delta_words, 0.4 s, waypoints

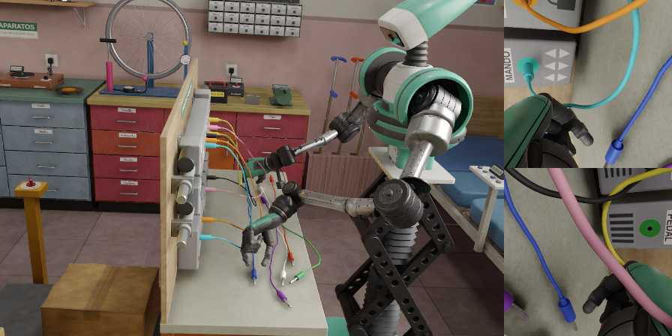R 45 731 1737, -4 73 68, -100 0 -6, 16, tips 15 25 125, 15 69 125, 7 43 74, -10 40 66, -21 39 60. L 56 728 1167, 2 72 -69, 100 0 2, 16, tips 15 -25 124, 15 -69 125, 6 -44 74, -10 -40 66, -21 -39 59. Base. Camera 1590, 2 36 93, 100 -6 0

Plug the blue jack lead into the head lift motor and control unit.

R left 14 down 14 near 4 cw 1 open 1t500500500i500500500m500500500r500500500l499500499 L left 5 down 16 away 1 tipaway 0 open 1t500500500i500500500m500500500r500500500l500500499 B500500500
